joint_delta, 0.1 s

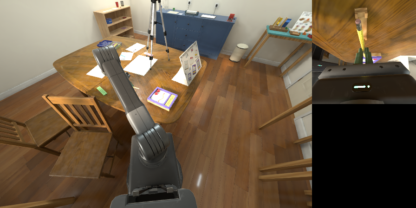R joints -29 70 52 -21 89 -31, 632 160 76, -23 -55 -81, 92 -39 0, 7. Torso joints 440. Base. Camera -92 -3 725, 61 -5 -79, -8 -100 0

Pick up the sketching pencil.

R538381665533325418493 B500500500
